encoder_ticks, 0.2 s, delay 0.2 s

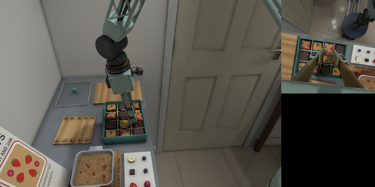R joints 40 40 112 -11 37 148, 513 -464 85, -18 0 -98, -2 100 0, 42. Torso joints 171. Camera 534 184 677, -7 -80 -59, -100 9 0
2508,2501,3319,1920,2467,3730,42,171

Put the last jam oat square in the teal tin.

2507,2524,3324,1911,2437,3741,40,171
